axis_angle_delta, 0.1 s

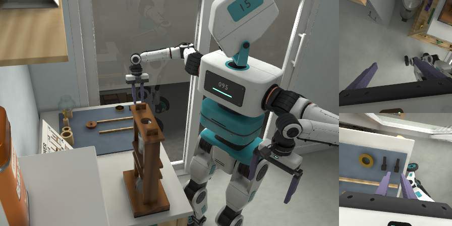R 102 -612 65, 12 24 -97, -90 44 0, 34. L 329 369 267, 0 0 -100, 0 -100 0, 128. Base. Camera 1129 647 1042, -60 -58 -54, -72 69 5

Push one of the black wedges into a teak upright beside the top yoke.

right position: -0.1 0.3 -1.7; rotation: -1.00 0.02 0.06 0.3
base: 0.0 0.0 0.0
